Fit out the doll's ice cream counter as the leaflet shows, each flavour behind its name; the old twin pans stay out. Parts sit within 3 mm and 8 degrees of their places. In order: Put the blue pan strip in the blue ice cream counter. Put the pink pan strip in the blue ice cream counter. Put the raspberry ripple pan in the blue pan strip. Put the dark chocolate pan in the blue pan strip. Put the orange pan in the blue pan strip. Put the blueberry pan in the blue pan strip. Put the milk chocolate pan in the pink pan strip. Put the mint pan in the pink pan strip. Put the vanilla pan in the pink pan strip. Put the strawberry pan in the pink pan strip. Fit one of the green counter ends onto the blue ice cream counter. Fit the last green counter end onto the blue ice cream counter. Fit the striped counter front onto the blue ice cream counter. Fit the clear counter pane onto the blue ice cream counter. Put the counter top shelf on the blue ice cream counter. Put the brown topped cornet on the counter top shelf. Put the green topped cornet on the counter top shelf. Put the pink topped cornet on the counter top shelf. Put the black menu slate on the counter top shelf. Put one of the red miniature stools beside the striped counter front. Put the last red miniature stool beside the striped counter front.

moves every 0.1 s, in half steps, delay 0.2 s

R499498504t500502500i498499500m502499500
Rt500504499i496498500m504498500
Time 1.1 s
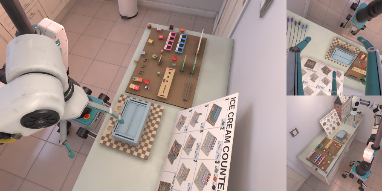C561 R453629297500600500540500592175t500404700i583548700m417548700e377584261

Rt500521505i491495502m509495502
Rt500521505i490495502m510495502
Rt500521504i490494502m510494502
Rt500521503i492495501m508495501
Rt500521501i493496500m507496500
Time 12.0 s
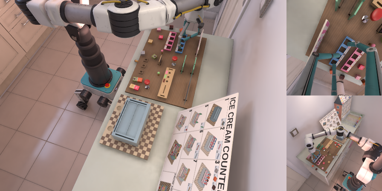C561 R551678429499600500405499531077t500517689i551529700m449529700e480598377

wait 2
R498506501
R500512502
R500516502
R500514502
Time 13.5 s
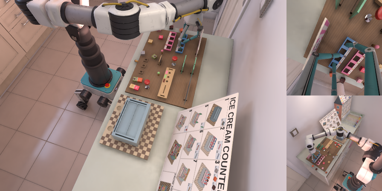C561 R551681429500600500405500531066t500517689i544525700m456525700e480599377

Ri493500499m507500499
hold
hold
R498486501
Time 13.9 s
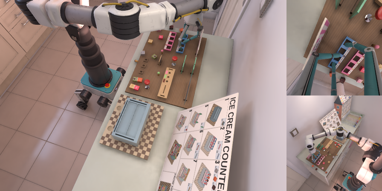C561 R552682429500600500405500531065t500517689i544524700m456524700e480599377

R496470499
R490446483
R478428462
R461422429500500502500
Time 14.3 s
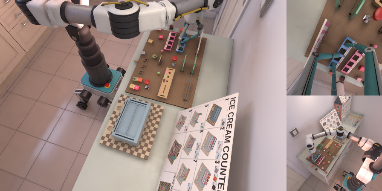C561 R551679429500600500405500531066t500517689i544524699m456524699e480598377

R449426404
R440440383501500504500
R435452376e432476399
R432464371499500506500e424480404
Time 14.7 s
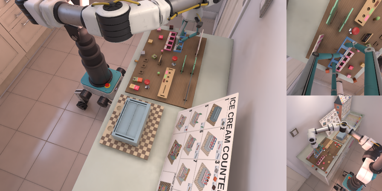C561 R545666416500600500405500531066t500517689i544524699m456524699e474591366

R432470371499500506500e421488409
R432476371e420492415
R434480371501502506500
R432482371
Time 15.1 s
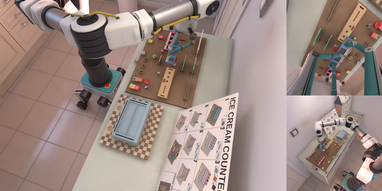C561 R531659390497600501405497531066t500517689i544524699m456524699e457587344

R432482371499502506500
R432482371499500506500
R432482371
R433484369499500506500
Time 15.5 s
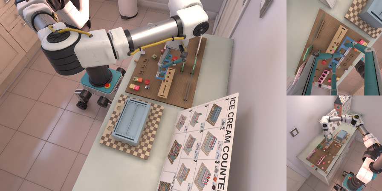C561 R521657369495600501405495532066t500517689i544524699m456524699e445587334

R433484369e416504457
R432488371499502504500e421506463
R432492371499502504500e422508467
R430500370e428510473
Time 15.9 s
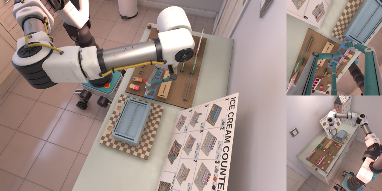C561 R507654343492600501406492532066t500517689i544524699m456524699e426588323

R434508373499500504500
R440522389499500504500
R452534410
R470540446
